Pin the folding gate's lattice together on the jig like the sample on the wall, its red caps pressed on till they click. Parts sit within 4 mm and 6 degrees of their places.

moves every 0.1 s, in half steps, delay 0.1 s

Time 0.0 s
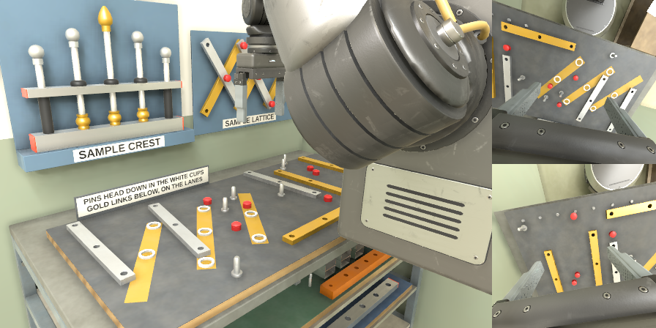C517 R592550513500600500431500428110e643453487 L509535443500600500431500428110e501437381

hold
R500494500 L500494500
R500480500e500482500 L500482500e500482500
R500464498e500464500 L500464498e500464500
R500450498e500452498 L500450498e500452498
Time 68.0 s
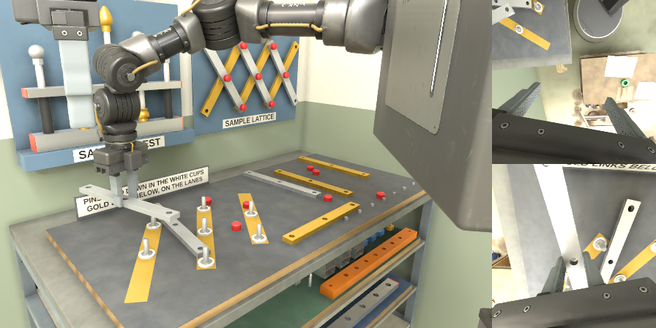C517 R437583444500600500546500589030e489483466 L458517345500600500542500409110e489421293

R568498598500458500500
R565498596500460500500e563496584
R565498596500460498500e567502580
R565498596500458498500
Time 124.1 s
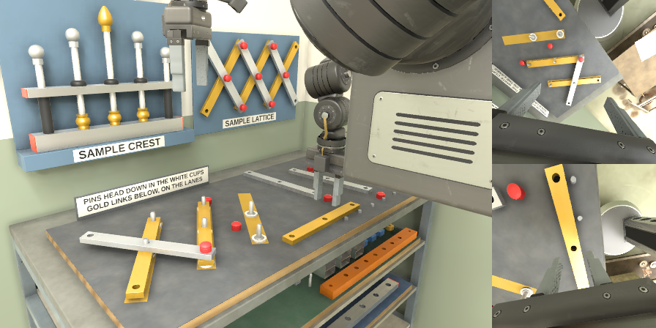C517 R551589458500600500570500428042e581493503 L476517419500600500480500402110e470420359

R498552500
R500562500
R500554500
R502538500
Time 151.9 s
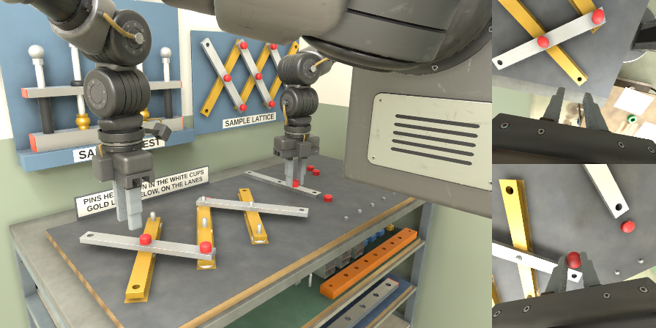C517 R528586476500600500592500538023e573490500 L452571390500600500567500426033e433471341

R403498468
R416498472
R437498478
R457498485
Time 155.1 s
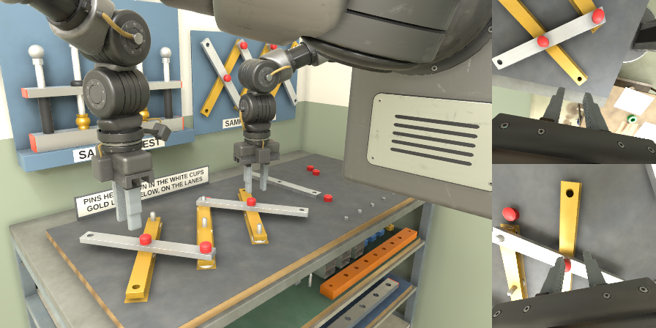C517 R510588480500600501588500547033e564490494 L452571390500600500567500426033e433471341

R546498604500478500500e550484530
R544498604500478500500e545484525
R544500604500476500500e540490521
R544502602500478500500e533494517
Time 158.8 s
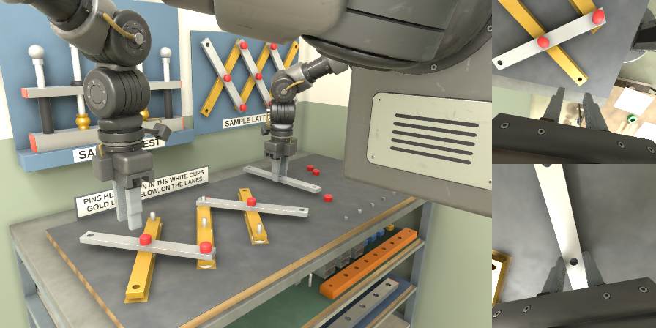C517 R528595523500600500568500573030e577494501 L452571390500600500567500426033e433471341

R466426447500490500500
R450448421500484500500
R439476405500482500500
R435488404500482500500
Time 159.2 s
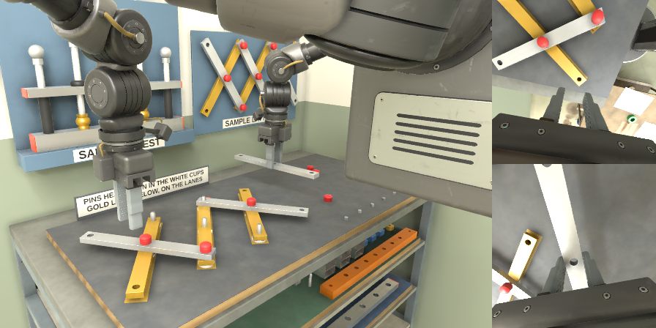C517 R519584509500600501561499580030e573486499 L452571390500600500567500426033e433471341

R439498403498482498500
R439498403498482500500
R438498401498482500500e437496462
R438498401500482500500
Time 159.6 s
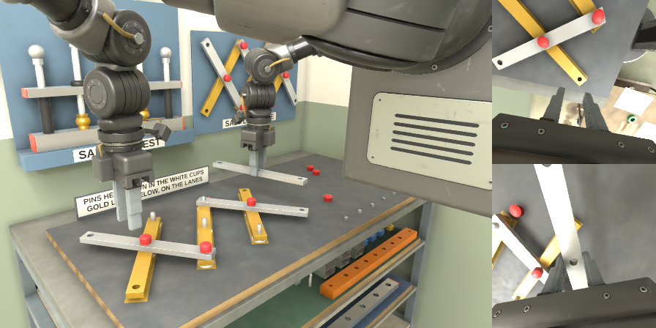C517 R506584489500600500550500587030e561487492 L452571390500600500567500426033e433471341

R439498403500482500500 L500500498
R439498403500480500500
R437496403500480502500
R437498403500482502500
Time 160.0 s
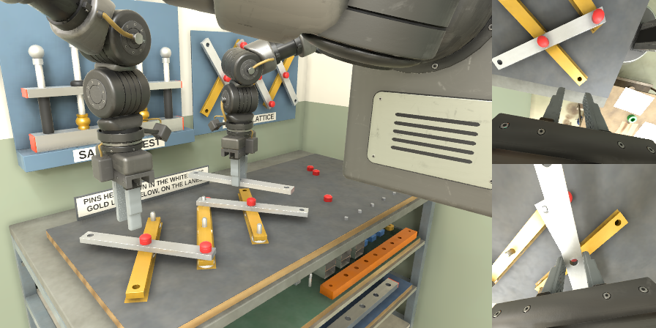C517 R493583469500600500537500593030e547487481 L452571390500600500567500426033e433471341

R439502403500482500500
R441504405500482500500
R446514414500484500500
R455526431500488502500
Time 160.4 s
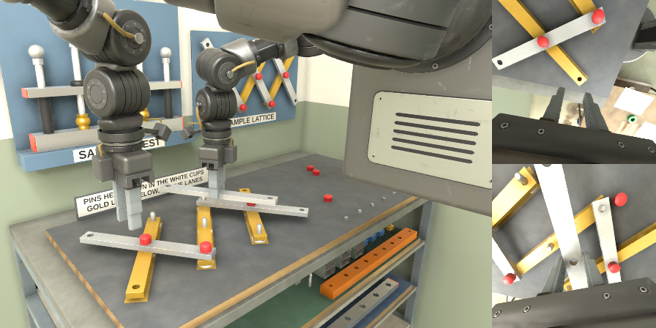C517 R481585450500600500526500597030e534490465 L452571390500600500567500426033e433471341

R472532454500492502500
R486532476
R495520495500498500500
hold
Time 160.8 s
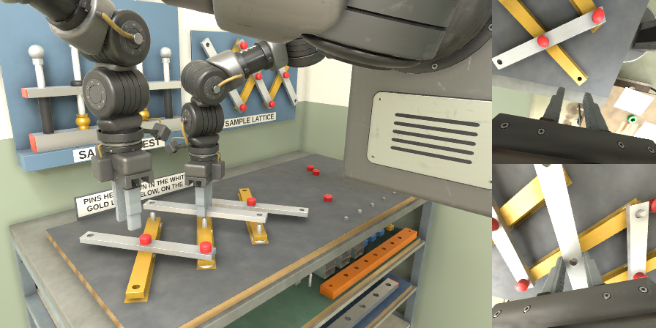C517 R477591443500600500522500598030e530495458 L452571390500600500567500426033e433471341

hold
hold
R502498498
R502502498
R504506499
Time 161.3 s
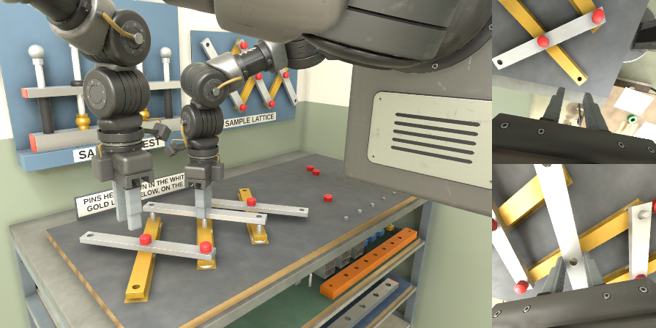C517 R477592443500600500522500598030e530495458 L452571390500600500567500426033e433471341

R502508500
R502508500
R500508500
R500510500
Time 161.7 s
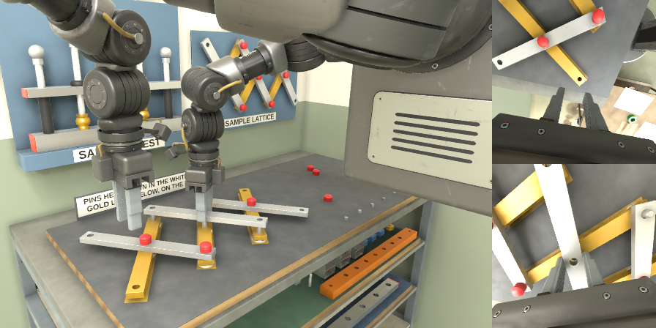C517 R477594443500600500522500598030e530496458 L452571390500600500567500426033e432471341

R500510500
R502510500
R502510500
R502510500
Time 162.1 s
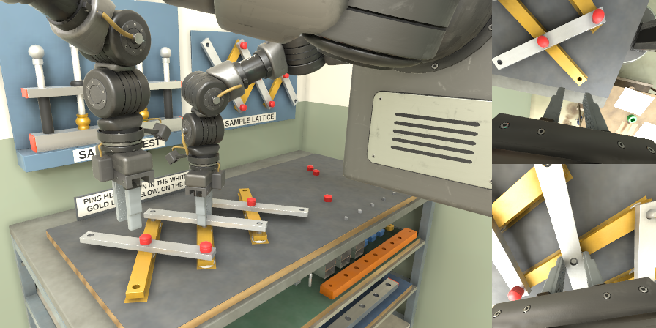C517 R477596443500600500522500598030e530498457 L452571390500600500567500426033e432471341

R500510500
R500510500
R500506498
hold
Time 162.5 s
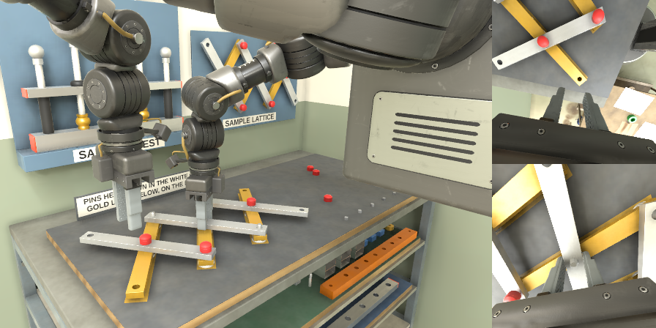C517 R477599443500600500522500598030e530500456 L452571390500600500567500426033e432471341

hold
R500500500500500500510
R500502500500500500508
hold
hold
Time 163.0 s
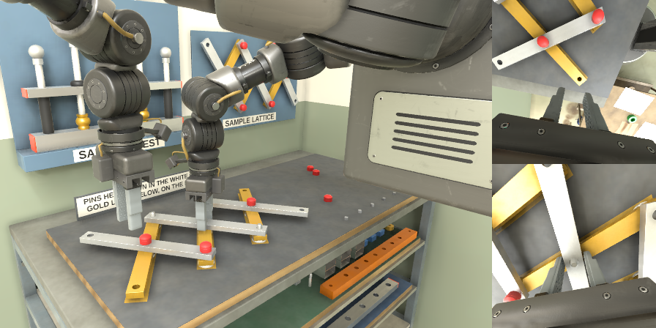C517 R477599443500600500522500598038e530500456 L452571390500600500567500426033e433471341

hold
R505486503
R511464506500504500500
R532450519500510500500
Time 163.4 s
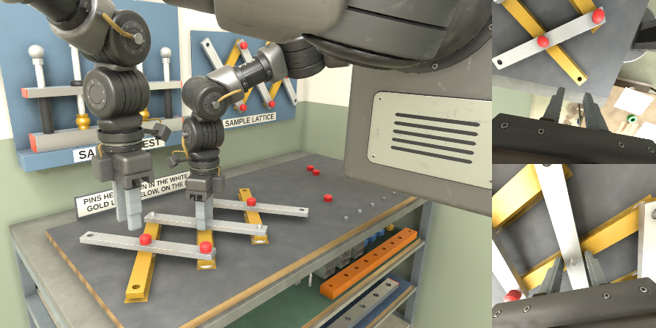C517 R478596444500600500522500597038e531498458 L452571390500600500567500426033e432471341

R556448533500518500497e543454574
R579462547498526500500e560462591
R595478557498532500500e574480597
R602492561500534498500
